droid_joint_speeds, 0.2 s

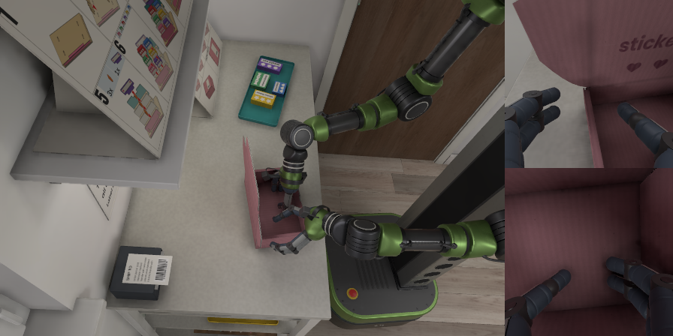R joints -15 7 83 37 -76 94, 516 -41 821, 14 -1 -99, 6 -100 2, 40, tips 0 -29 146, 12 28 146, -12 28 147. L joints -4 -12 102 52 -55 45, 550 116 906, 81 -7 -58, -14 -99 -8, 65, tips 0 41 145, 12 -40 146, -12 -40 147. Torso joints 709. Base. Camera 711 508 1823, -10 -55 -83, -99 8 7

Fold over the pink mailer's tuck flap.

[0.00, 0.00, 0.00, 0.00, 0.00, 0.00, 0.59, 0.000, 0.000, 0.000, 0.000, 0.000, 0.000, 0.000, 0.000, 0.000, 0.29, -0.02, 0.18, 0.25, -0.52, -0.76, 0.49, 0.000, 0.000, 0.000, 0.000, 0.000, 0.000, 0.000, 0.000, 0.000, 0.000, 0.000, 0.000, 0.00]
